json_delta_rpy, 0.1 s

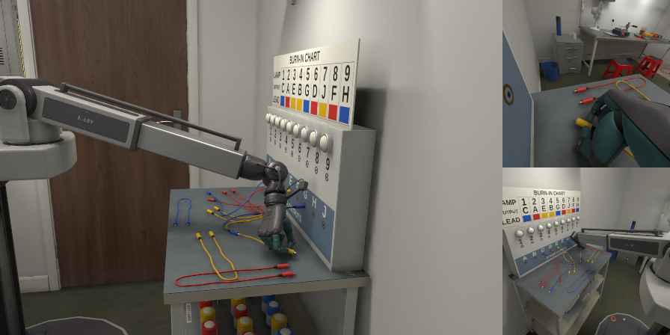R 744 -389 11, 37 -26 -89, -74 -67 -11, 0, tips 17 37 104, 19 58 103, 7 33 70, -8 29 64, -17 31 56. Base. Camera 398 -1246 469, 26 94 -23, 97 -26 2

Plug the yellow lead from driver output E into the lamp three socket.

{"arm": {"position": {"x": -1.8, "y": 4.6, "z": 10.4}, "rotation": {"roll": -0.5, "pitch": 0.2, "yaw": 0.5}, "thumb": {"thumb_x": 0.1, "thumb_y": 2.1, "thumb_z": -1.0}, "index": {"index_x": 0.3, "index_y": -1.7, "index_z": -1.2}}}
